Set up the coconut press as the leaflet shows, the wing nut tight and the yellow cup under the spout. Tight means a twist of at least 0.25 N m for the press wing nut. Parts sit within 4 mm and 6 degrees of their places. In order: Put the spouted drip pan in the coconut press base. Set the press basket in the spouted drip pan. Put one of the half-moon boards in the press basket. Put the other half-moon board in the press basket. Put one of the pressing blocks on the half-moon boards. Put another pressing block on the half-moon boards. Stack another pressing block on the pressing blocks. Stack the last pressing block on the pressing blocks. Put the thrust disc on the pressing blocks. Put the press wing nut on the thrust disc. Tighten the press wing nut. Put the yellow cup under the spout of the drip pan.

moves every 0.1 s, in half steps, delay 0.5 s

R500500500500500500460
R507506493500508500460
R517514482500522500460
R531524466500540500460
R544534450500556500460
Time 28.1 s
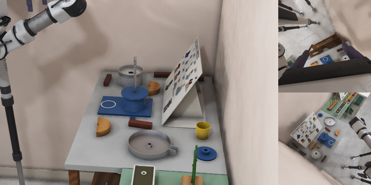C528 R388640714500600500534500594110e437614647

R552540440500566500460
R555544438500570500464
R557546437498572501500
R558544434498572501500
R558544434500572500500
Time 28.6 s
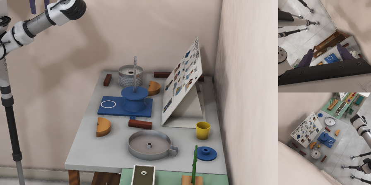C528 R394645707501600500559500581065e438615635

R557544437500572500500
R557544437500572500500
R559544436499572498500e451518420
R558544434499572498500
R556544435500572500500
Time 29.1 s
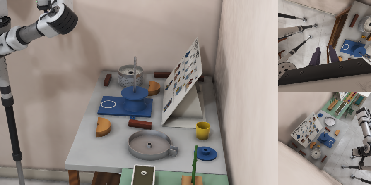C528 R409658690500600500597500525029e431620605

R556544435500572500500
R558544434499572498500
R559544436499572498500
R558544434499572498500
R556544435499572498500
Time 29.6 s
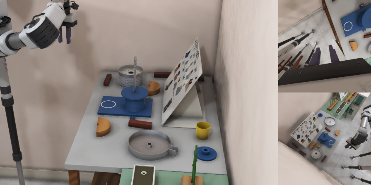C528 R426671670499600500587501451029e417624584

R556544435500572500500e468508476
R558544434500572500500e473510480
R558544434499572498500e476506485
R556544435499572498500
R556544435499572498500
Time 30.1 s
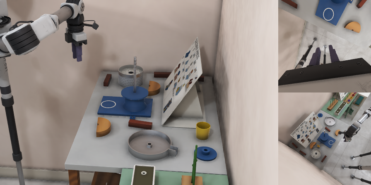C528 R440682654500600500542500409029e403625573

R558544434499572498500
R558544434499572498500
R556542435499572498500
R556542435501572497500
R557544437501572497500
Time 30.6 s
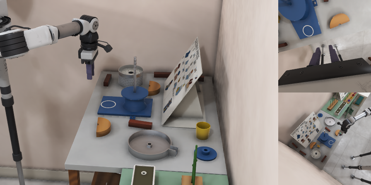C528 R455695637499600500475500403029e398627568

R558544434500572500500
R558542434500572500500e520526501
R557542437499572498500e520528501
R556544435499572498500
R556544435499572498500
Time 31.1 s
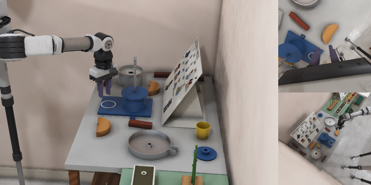C528 R472708618500600500415500447029e399631568

R555542438501570497500
R555538441501566497500
R544532450500556500500
R532524465500540500500
R519512481499524498500
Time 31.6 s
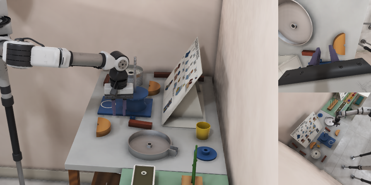C528 R486720601499600500400499507029e405638569

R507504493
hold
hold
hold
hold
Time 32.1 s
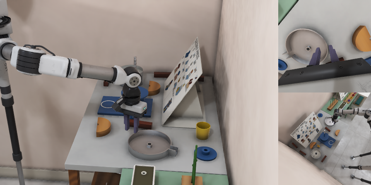C528 R496728590500600500414500551029e411644572

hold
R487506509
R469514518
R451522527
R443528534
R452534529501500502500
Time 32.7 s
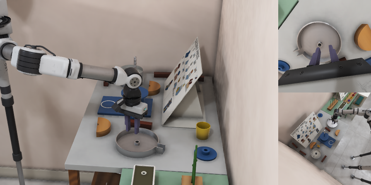C528 R496728590500600500414500551029e411644572

R469536518
R485536510
R495534503
R500520500
R500506500
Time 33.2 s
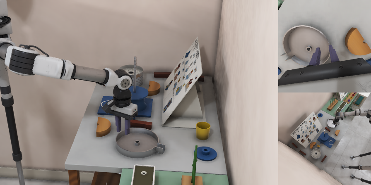C528 R485734597500600500414500551029e405643568

hold
hold
R502500499500500500472
hold
R500500500
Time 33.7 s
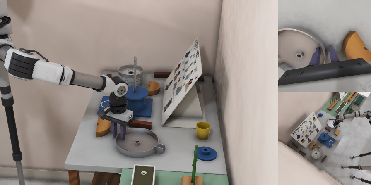C528 R483740598500600500414500551029e405646568

hold
hold
hold
hold
hold
hold
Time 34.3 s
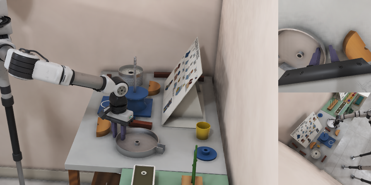C528 R483740598500600500414500551018e405646568

hold
R500478500
R500454500499496498500
R501428502499476498500
R501412502499452498500
R500408500499436498500
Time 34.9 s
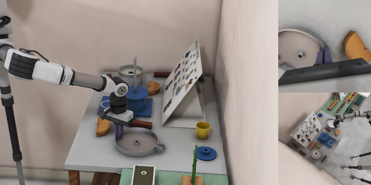C528 R483740598499600500414499551003e406646568

R500410500499428498500
R500410500499424498500
R500410500499424498500
R499412503499426498500
R500414504499426498500
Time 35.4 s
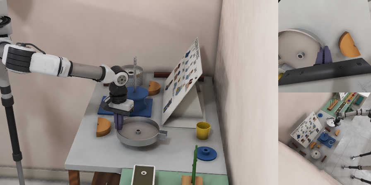C528 R483724598499600500404499528003e402637567

R503418508500424500500
R504424514500424500500
R505432523499424498500
R507438529499424498500
R509446537500424500500
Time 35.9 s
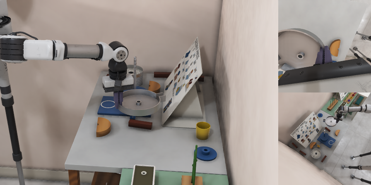C528 R483698598500600500413500452003e398629568

R509456544500426500500
R512464552502426499500
R515470560502424499500
R516478568500424500500
R517486575500426500500
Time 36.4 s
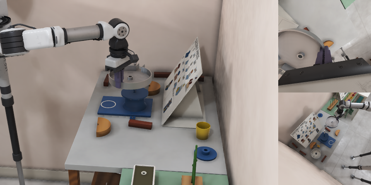C528 R484680604499600499467499406003e401625571

R518492579503426501500
R518496584503424501500
R519498588502424499500
R519498588500426500500
R518498584501428502500
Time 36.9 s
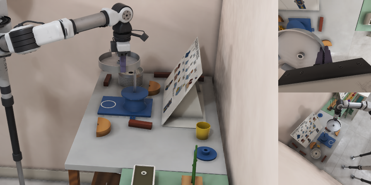C528 R488673619500600498531498405003e411626578

R518498576501434502500
R515498560502448499500
R508498542502464499500
R501498521501482502500
hold
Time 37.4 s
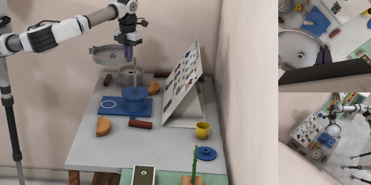C528 R494673644501600500589499454003e424629589

R500498500
hold
R500498500499500503500
hold
hold
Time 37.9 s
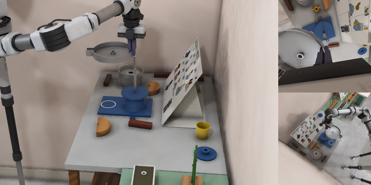C528 R496673654501600500598499482003e429630595

hold
R513498501
R533498503
R554498506499502503500
R569498508499504503500
R574498507499504503500
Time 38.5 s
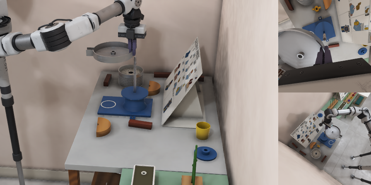C528 R496673654501600500598499482003e429630595

R568498506498504501500
R553500504
R535504503
R516506502
R504506500
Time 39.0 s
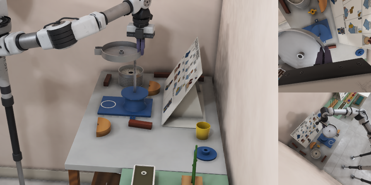C528 R509673655499600500598501480003e437632608

R500506500
R497508499
R497512499
R498512501
R500508500
